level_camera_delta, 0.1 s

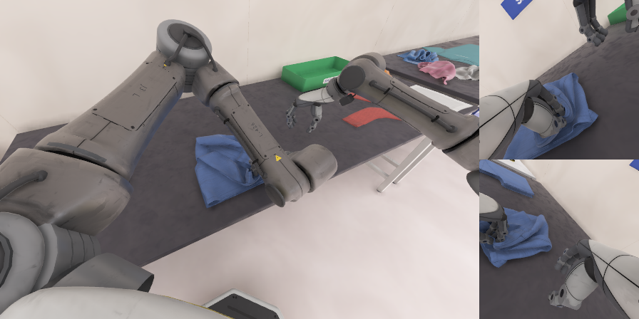R 211 373 517, -1 100 -1, -82 0 57, 44, tips 14 21 134, 25 80 135, 7 81 135, -11 81 131. L 75 446 382, -13 97 21, 53 24 -81, 0, tips 18 -45 133, 24 -61 136, 5 -58 135, -11 -53 132. Base. Head 20 46. Camera 486, 0 72 69, 100 0 0

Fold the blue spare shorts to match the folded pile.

R500500500500500500500t499500500i500500500m500501500r500500500 L498494504499499500500t505463478i496525488m501512493r500500500 B500500500
